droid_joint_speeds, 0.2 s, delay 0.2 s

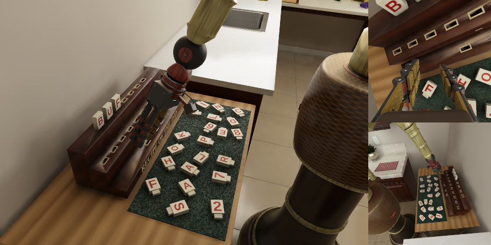R joints -48 47 7 101 32 0 18, 508 526 133, 29 31 -90, 1 -95 -32, 41. Torso joints 412. Camera 76 970 645, 45 -67 -60, -81 -59 5

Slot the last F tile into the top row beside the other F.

[0.02, 0.43, -0.21, -0.54, -0.08, 1.16, 0.90, 0.69, 0.000]
